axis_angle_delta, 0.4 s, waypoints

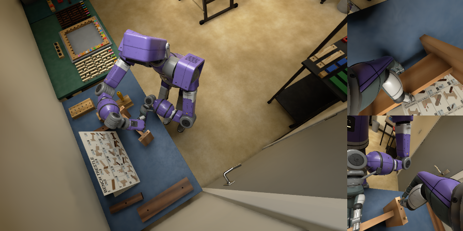R 423 59 1044, 0 0 -100, -53 85 0, 0, tips 15 38 124, 16 56 125, 7 45 65, -10 42 58. L 411 -47 891, 97 -25 -1, 0 -1 100, 63, tips 15 -9 124, 21 -87 125, 4 -88 126, -13 -88 122. Base. Camera 585 457 2111, -29 -23 -93, -50 87 -6

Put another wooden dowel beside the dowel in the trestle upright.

right position: -0.3 2.3 -2.5; rotation: 0.14 -0.16 -0.98 1.9; gripper: 0.0; thumb: 0.0 0.5 -0.2; index: 0.1 -0.5 -0.2; ring: 0.0 0.0 0.0
left position: 0.0 0.0 0.1; rotation: -0.02 -1.00 -0.04 0.2; gripper: 4.8; thumb: 0.2 -4.8 -1.5; index: 0.0 3.0 -0.4; middle: 0.0 1.8 -0.2; ring: 0.1 0.9 0.0
base: 0.0 0.0 0.0
